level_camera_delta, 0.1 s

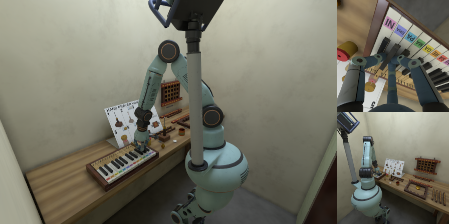R -163 582 848, -12 98 14, -67 2 -75, 7, tips 0 -25 146, 5 0 143, -5 0 143. Base. Camera 649, 0 37 93, 100 -1 0

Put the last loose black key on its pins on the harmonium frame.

R502501501500500500528t500492496i475488478m525488479 B500500500
